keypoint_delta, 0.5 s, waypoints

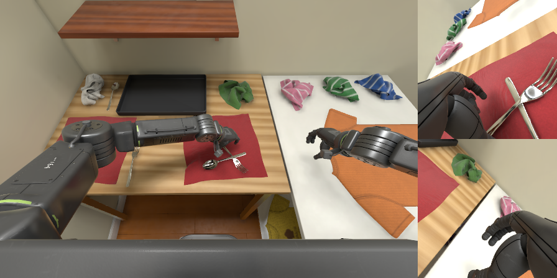R 339 503 285, 0 100 0, 0 0 100, 45, tips 13 10 105, 20 68 105, 5 68 105, -8 34 55, -18 33 50. L 75 618 359, 0 100 0, -87 0 -50, 45, tips 13 1 104, 12 -77 103, 5 -36 62, -8 -34 56, -18 -33 50. Base. Head 0 57. Camera 1504, 0 84 54, 100 0 0

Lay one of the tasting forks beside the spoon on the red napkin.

R500500500500500505500500496t500500500m500500500r500500500l500500500 L500505499513500508488500493t500489488i500508488m500500500r500500501l500500500 B500500500
